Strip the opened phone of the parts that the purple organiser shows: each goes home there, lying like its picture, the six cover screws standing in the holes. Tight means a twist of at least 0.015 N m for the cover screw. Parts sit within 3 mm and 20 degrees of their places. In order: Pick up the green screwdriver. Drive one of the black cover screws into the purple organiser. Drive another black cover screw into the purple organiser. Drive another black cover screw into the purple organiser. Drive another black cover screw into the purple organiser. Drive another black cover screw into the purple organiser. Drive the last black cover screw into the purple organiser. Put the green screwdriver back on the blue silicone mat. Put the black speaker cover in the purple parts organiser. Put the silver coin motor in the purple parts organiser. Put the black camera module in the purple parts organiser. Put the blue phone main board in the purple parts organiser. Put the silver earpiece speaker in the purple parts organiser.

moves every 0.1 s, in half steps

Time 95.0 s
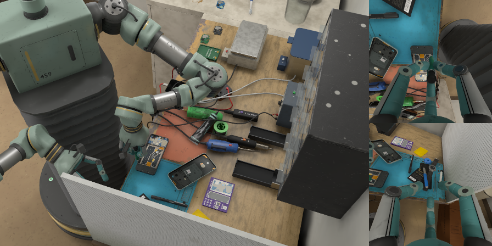C555 R438782389578550463450515415036t500474646i523513647m478512646e354729357 L464792426500600500403500477006t500514646i509495647m492497646e523739462

L499504502
L499508502500492500500
L499506502500452500500
L498502503498406499500e503492499
L498498503498372499500
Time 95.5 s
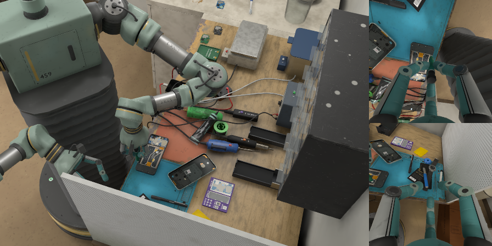C555 R438782389578550463450515415036t500474646i523513647m478512646e354729357 L464793426500600500415500448006t500514646i509495647m492497646e523739463

L497498505500358500500t501471481i478523479m517517485
L497498505500356500500t501468478i475524475m521518482
L497498505500354500500t501467476i472526471m524520478e505476492
L496496502500354500500t501466475i470526469m526520476
L496496502500354500500t501466475
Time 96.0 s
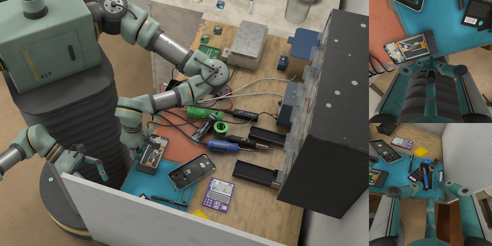C555 R438782389578550463450515415036t500474646i523513647m478512646e354729357 L464793427500600500503500400006t500514646i509495647m492497646e524734461

L494496501500354500500t501466475e502478489
L494498501500354500500
L494498501500354500500
L496498499500354500500
L496496499500354500500e499484490
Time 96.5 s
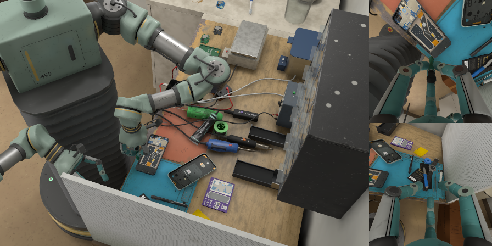C555 R438782389578550463450515415036t500474646i523513647m478512646e354729357 L463793427500600500589500455006t500514646i509495647m492497646e525729459

L497498498500354500500
L497498498500354500500
L499498497500354500500
L499496497500354500500
L501496498500354500500e498480492
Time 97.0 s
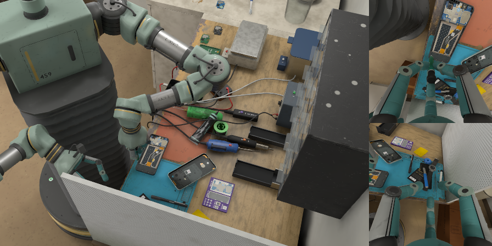C555 R438782389578550463450515415036t500474646i523513647m478512646e354729357 L463793426500600500583500556006t500514646i509495647m492497646e525724457

L501496498500354500500
L500498500500354500500
L503498499500354500500e499488497
L502498501500354500500
L502498501500354500500
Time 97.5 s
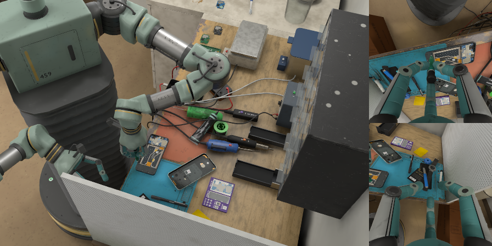C555 R438782389578550463450515415036t500474646i523513647m478512646e354729357 L463793425500600500491500600006t500514646i509495647m492497646e525721455

L502498501500354500500
L503498502500354500500
L503496502500362500500e501484498
L501490503500402500500
L499484502500448500500
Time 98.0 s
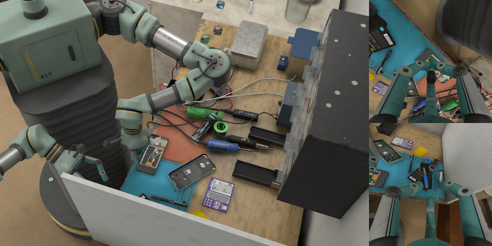C555 R438782389578550463450515415036t500474646i523513647m478512646e354729357 L464793425500600500414500551006t500514646i509495647m492497646e525717455

L499482502t501466475i471527469m525520477
L499484502t501470481i477525477m519517484
L499484502t501473483i480522481m515516487
L499484502t501473483
Lt501473483
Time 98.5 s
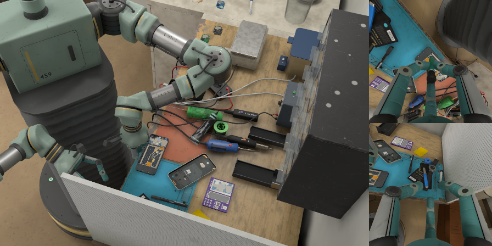C555 R438782389578550463450515415036t500474646i523513647m478512646e354729357 L464790425500600500413500548006t500514646i510495647m492497646e525714454

Lt501472482
hold
hold
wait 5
L498504503500546500500
L496508502500594500500e499528504
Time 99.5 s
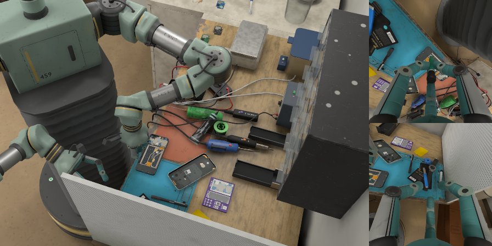C555 R438782389578550463450515415036t500474646i523513647m478512646e354729357 L464790425500600500419500559006t500514646i510495647m492497646e525714454

L496510502500634500500
L494504501500644500500t501470480i476524477m519518483
L496500502500646500500t501468477i473525473m522519480
L494498501500646500500t501466475i470526469m526521476
L495498504500646500500t501466475e500526507
